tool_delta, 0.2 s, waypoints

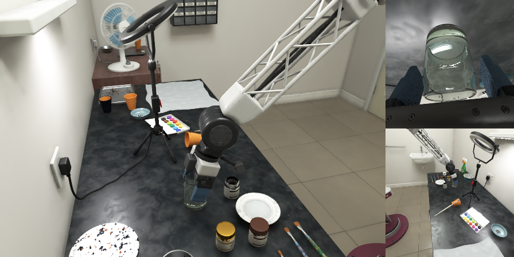R -5 517 589, -33 94 -8, 24 0 -97, 86. Camera 587, -1 49 87, 100 2 0

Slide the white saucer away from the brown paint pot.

R498500475500500501501
